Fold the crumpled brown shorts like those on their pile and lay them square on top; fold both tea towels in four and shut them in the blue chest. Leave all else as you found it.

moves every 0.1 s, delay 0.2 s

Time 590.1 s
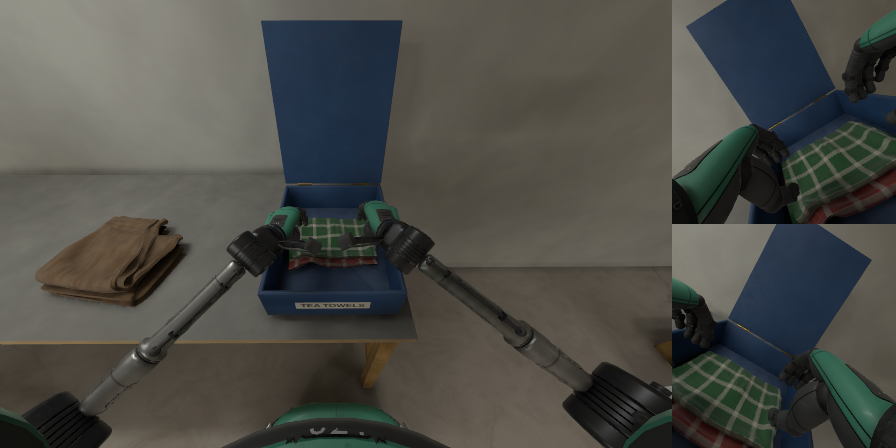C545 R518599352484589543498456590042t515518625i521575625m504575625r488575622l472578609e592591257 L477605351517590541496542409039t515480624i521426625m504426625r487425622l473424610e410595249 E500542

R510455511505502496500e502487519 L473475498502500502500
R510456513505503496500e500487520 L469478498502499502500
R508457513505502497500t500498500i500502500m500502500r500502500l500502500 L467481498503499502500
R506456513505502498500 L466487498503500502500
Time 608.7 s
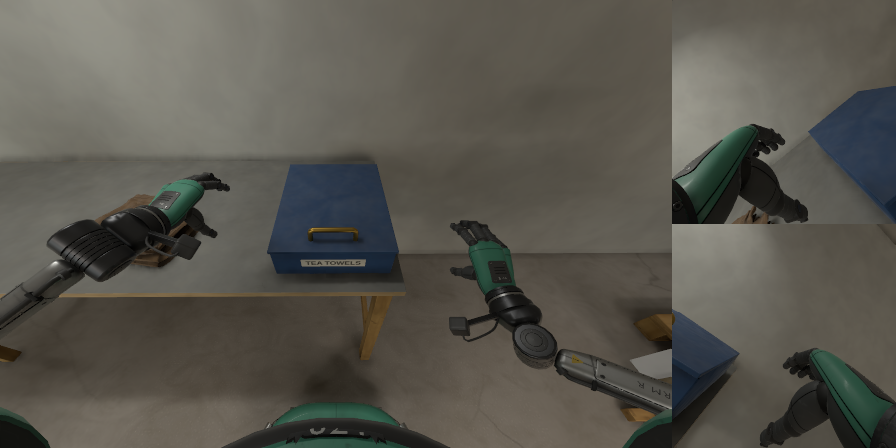C545 R571602331498562579499421562091t515494625i521600625m504599626r488599621l473599605e626553225 L435581342509582556487557419090t515506624i521401625m504401625r487401622l473404606e380568225 E500542

hold
hold
hold
hold
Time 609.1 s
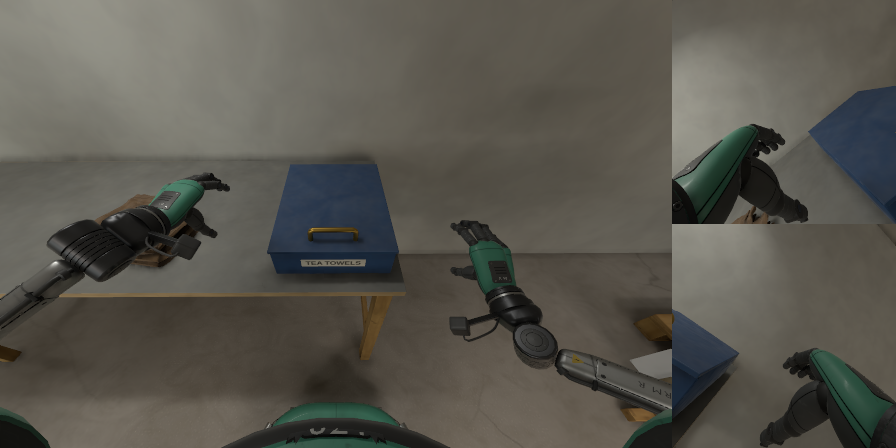C545 R571602331499562579499421562091t515494625i521600625m504599626r488599621l473599605e626553225 L435581342509582556487557419090t515506624i521401625m504401625r487401622l473404606e380568225 E500542

hold
hold
hold
hold
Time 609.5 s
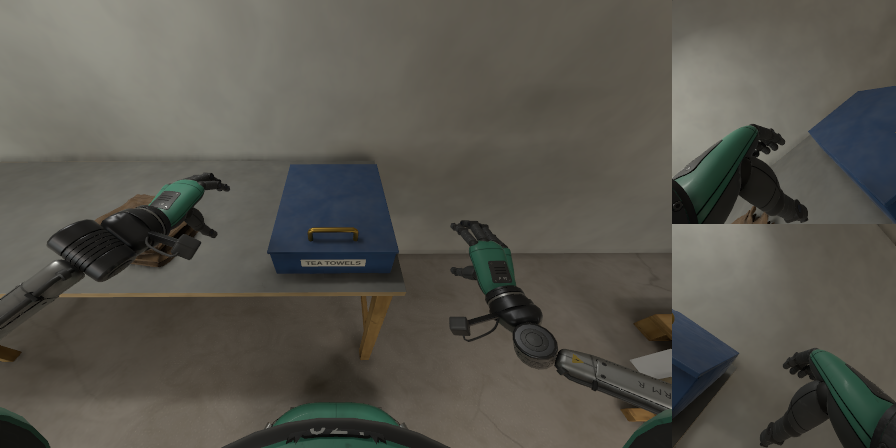C545 R571602331499562579499421562091t515494625i521600625m504599626r488599621l473599605e626553225 L435581342509582556487557419090t515506624i521401625m504401625r487401622l473404606e380568225 E500542

done
